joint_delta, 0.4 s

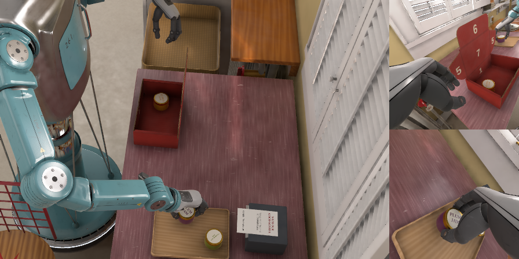R joints 51 58 -79 82 69 -25 1, 497 -334 820, -1 -1 -100, 89 45 -1, 40, tips 15 19 124, 21 75 125, 4 74 125. L joints -5 15 18 127 58 -89 -11, 350 227 950, -9 -42 -90, -92 39 -9, 26, tips 15 -27 124, 21 -67 126, 4 -67 126. Torso joints 380. Base. Camera 513 -1057 2224, -1 59 -81, 99 11 6

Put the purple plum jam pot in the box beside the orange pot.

R485584533705365430657485t501518496i499486497m501494498 L499500500500500500500501t500500500i500500500m500500500
